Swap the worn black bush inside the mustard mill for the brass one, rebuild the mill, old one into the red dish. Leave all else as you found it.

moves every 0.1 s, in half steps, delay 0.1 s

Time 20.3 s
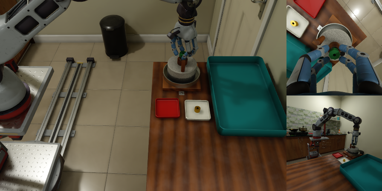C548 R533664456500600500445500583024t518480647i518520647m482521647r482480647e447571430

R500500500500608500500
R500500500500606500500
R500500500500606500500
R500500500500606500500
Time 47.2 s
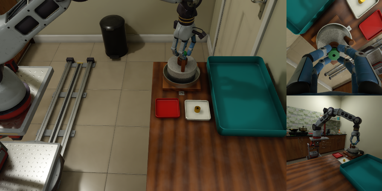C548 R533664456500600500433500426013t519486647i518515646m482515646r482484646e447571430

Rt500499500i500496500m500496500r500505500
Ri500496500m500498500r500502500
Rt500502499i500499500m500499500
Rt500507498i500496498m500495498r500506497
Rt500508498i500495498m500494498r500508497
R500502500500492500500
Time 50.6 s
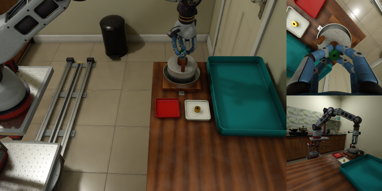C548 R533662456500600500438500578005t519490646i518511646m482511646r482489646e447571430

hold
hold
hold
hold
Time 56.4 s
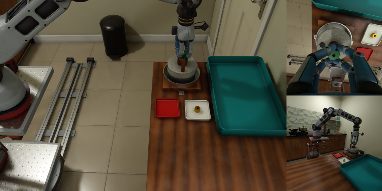C548 R532664456500600500521500402000t523499643i518513647m482500642r482489647e447571430

R499498503502410499500t497499501i500491497m500501500r500509497
R500494500500442500500
R501492502
R501488502
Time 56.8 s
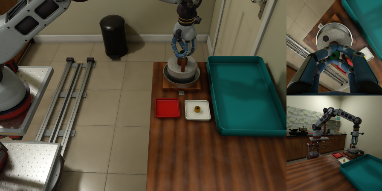C548 R533664456500600500572500430000t522500643i518512648m482501642r482489647e447571430

R501486502
R501488502
R500498500500498500500m500500501
Ri500494498m500501502r500507498
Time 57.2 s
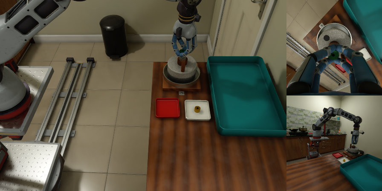C548 R533662456500600500573500432000t520497644i518509647m482504643r482491647e447571430

hold
Rm500501501
hold
hold
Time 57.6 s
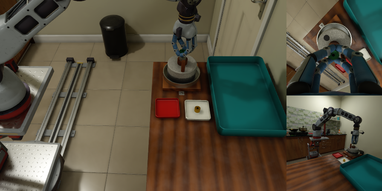C548 R533662456500600500574500432000t520497645i518509647m482505645r482492648e447571430

R500476500
R498452494
R491446471500494500500
R485460444500488500500
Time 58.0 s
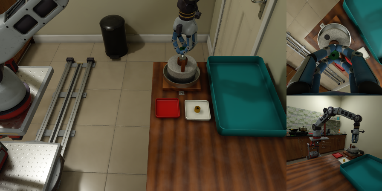C548 R533657456500600500574500432000t521496645i518509647m482506645r482492647e446569430

R480478418500482500500
R475498405500480500500
R472518397501478502500
R473526399501478502500
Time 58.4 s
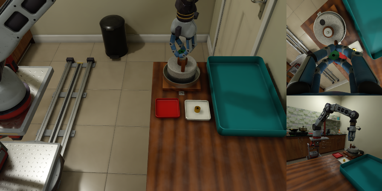C548 R528652440500600500581500441000t521496645i518509647m482506645r482492647e441559421

R474538403500478500500
R473546407500478500500
R475556411498476501500
R476562415498478501500
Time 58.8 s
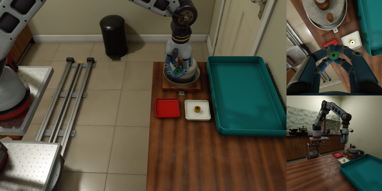C548 R523660419500600501590500456000t521496645i518509647m482506645r482492647e439555411

R477564417500478500500
R477564417500478500500
R478564419500478500500
R478566420500480500500
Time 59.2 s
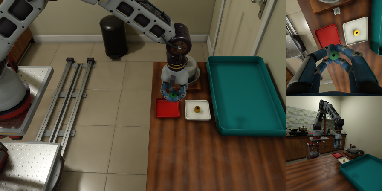C548 R517675399500600500596500473000t521496645i518509647m482506645r482492647e442558400

R483568432500484500500
R485568448497488499500
R491564469497492499500
R495556487500496500500i500493497m500499500r500507497
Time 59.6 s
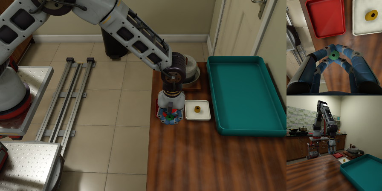C548 R514688387500600500599500484000t521496645i518509647m482506645r482492647e445562394

R500540496
R499524498
hold
R500504500
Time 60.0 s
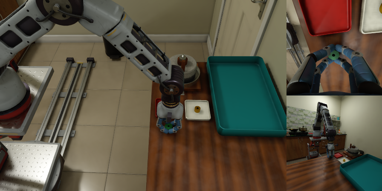C548 R513697385500600500599500485000t521496645i518509647m482506645r482492647e448567393

hold
hold
hold
hold
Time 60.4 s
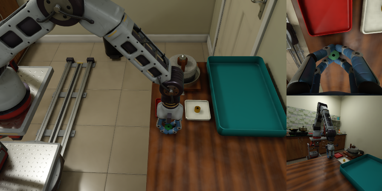C548 R513697385500600500599500485000t521496645i518509647m482506645r482492647e448567392

hold
Rt499499500i500495497m500501500r500505497
Rt499490502i500504499m500509502r500496499
Rt499481502i500513499m500517502r500486499
Rt499480502i500516500m500519502r500483500
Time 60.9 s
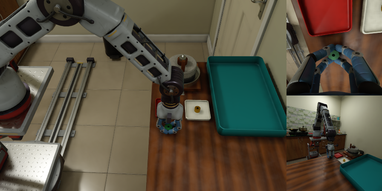C548 R513697385500600500599500485000t521494645i518510647m482507645r482491647e448567393

Rt498484500i500515500m500516500r500483499
Rt498493500i500508500m500508500r500491500
Rt499498500i500503500m500503500r500497500
Rt500501500
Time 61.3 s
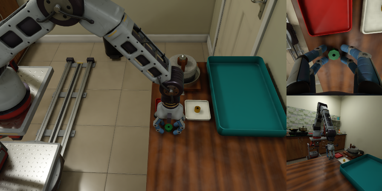C548 R513697385500600500599500485037t519473647i518526646m482526646r482474646e448567393

R501486502m500499500
R501460502
R502436512
R508424531
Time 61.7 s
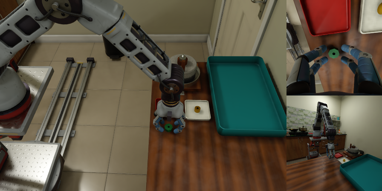C548 R514694385500600500599500485037t519474647i518526646m482526647r482474647e447565393

R516424558
R523432579
R526440591
R527444594
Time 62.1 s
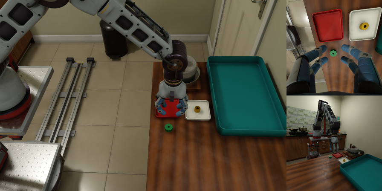C548 R516678396500600500599500485037t519474647i518526646m482526647r482474647e442558399

R528442596
R528442596
R526446597
R526450597
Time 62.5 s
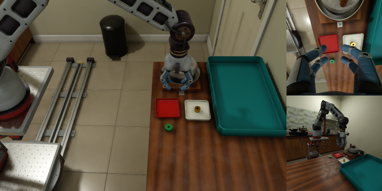C548 R522665416500600500599500485037t519474647i518527646m482526647r482474647e441556410

R526460597
R526474597
R527492594
R526504591
